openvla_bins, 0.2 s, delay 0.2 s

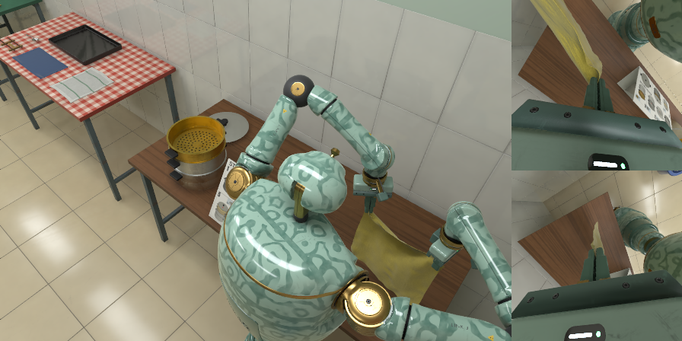R 507 262 1104, 2 69 72, -80 44 -40, 2. L 356 119 1245, 7 76 65, -98 -6 18, 2. Base. Camera 1462, -1 -69 -72

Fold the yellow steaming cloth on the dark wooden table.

129 133 133 128 128 128 0 128 134 134 128 128 128 9 128 128 128
